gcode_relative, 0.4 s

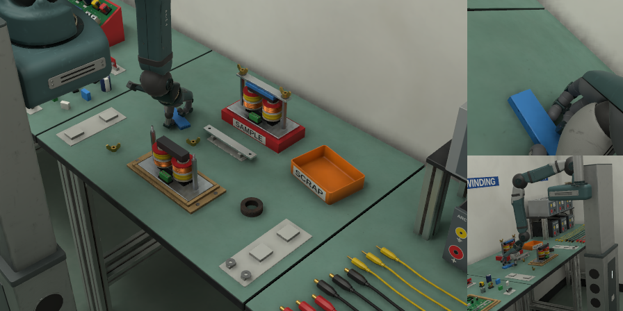R 478 211 -4, -3 12 -99, 97 26 1, 20, tips 16 22 106, 17 72 107, 6 43 75. Base. Camera -419 -1095 1136, 50 60 -62, 76 -65 -1

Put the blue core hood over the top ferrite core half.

G91 G1 X2.5 Y-2.4 Z1.2 A-15.5 B-4.4 C23.8 S20.0
